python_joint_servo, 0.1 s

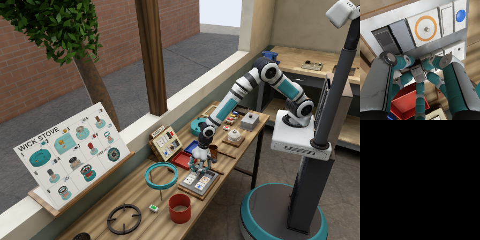R joints -40 39 101 12 26 23, 518 410 58, 15 24 -96, 98 10 18, 39, tips 0 -30 146, 21 -7 143, 13 17 143, -18 25 146, -21 -7 143. Torso joints 664. Base. Camera 156 1370 1056, 36 -76 -54, -92 -39 -5
arm.servo_j([-0.692, 0.677, 1.754, 0.212, 0.446, 0.394])
arm.gripper.move(0.039)
arm.move_thumb(0.000, -0.030, 0.146)
arm.move_index(0.021, -0.007, 0.143)
arm.move_middle(0.013, 0.017, 0.143)
arm.move_ring(-0.018, 0.025, 0.146)
arm.move_little(-0.021, -0.007, 0.143)
torso.move(0.664)
base.move(0.000, 0.000, 0.000)

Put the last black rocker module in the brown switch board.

arm.servo_j([-0.692, 0.679, 1.753, 0.214, 0.444, 0.393])
arm.gripper.move(0.040)
arm.move_index(0.023, -0.008, 0.143)
arm.move_middle(0.014, 0.018, 0.143)
arm.move_ring(-0.019, 0.025, 0.145)
arm.move_little(-0.022, -0.007, 0.143)
